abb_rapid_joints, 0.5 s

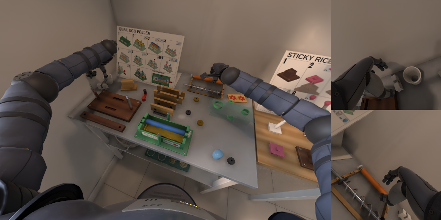R joints 69 38 -77 85 21 -53 61, 732 -202 97, 40 -7 -91, 91 5 40, 32, tips 15 23 124, 23 70 125, 7 70 126, -10 40 66, -22 39 60. L joints 82 36 -86 55 41 -100 106, 662 454 99, 0 16 -99, -1 -99 -16, 65, tips 15 -6 124, 24 -87 126, 6 -87 125, -10 -40 66, -21 -39 60. Torso joints 688. Base. Head 6 52. Camera 125 8 542, 61 7 -79, 11 -99 0
T_ROB_R: MoveAbsJ [69.3,38.3,-76.6,85.1,20.6,-52.7,61.0], vmax, fine, tool0;
T_ROB_R: g_MoveTo 31.9;
T_ROB_R: Set_thumb [14.6,23.2,124.2];
T_ROB_R: Set_index [23.5,70.3,125.0];
T_ROB_R: Set_middle [6.6,70.0,125.6];
T_ROB_R: Set_ring [-9.9,40.1,66.3];
T_ROB_R: Set_little [-21.5,39.1,59.8];
T_ROB_L: MoveAbsJ [81.8,36.0,-85.8,55.1,41.0,-99.8,106.0], vmax, fine, tool0;
T_ROB_L: g_MoveTo 65.5;
T_ROB_L: Set_thumb [15.1,-6.5,124.4];
T_ROB_L: Set_index [23.9,-86.7,125.6];
T_ROB_L: Set_middle [5.8,-87.2,125.3];
T_ROB_L: Set_ring [-9.8,-40.3,66.1];
T_ROB_L: Set_little [-21.4,-39.2,59.6];
Set_torso [688.0];
Set_base [0.0,0.0,0.0];
Set_head [6.3,52.3];

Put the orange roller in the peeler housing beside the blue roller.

T_ROB_R: MoveAbsJ [68.7,31.4,-73.5,74.7,15.4,-60.1,71.5], vmax, fine, tool0;
T_ROB_R: Set_thumb [14.8,22.8,124.2];
T_ROB_R: Set_ring [-10.0,40.2,65.5];
T_ROB_R: Set_little [-21.3,39.1,60.0];
T_ROB_L: MoveAbsJ [81.8,36.0,-85.8,55.1,41.0,-99.8,106.1], vmax, fine, tool0;
T_ROB_L: g_MoveTo 66.0;
T_ROB_L: Set_thumb [15.3,-5.8,124.4];
T_ROB_L: Set_index [23.8,-86.9,125.6];
T_ROB_L: Set_middle [5.8,-87.3,125.3];
T_ROB_L: Set_ring [-9.9,-40.4,65.3];
T_ROB_L: Set_little [-20.9,-39.1,58.9];
